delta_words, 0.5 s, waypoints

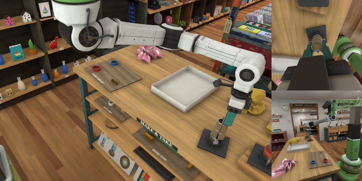R 394 592 607, 0 100 0, -48 0 -88, 38. Base. Camera 757, 2 61 79, 100 -4 0

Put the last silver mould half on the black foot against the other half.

R left 5 down 24 away 3 tipaway 0 close 8
